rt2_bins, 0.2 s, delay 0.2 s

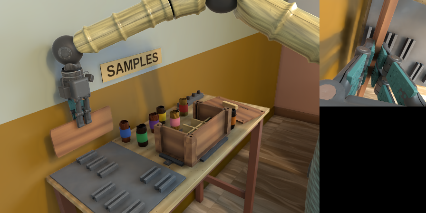R 835 195 154, 1 0 -100, -100 -5 -1, 8. Camera 125 539 507, 65 -65 -40, -73 -68 -6

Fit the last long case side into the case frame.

0 112 96 137 128 128 128 244
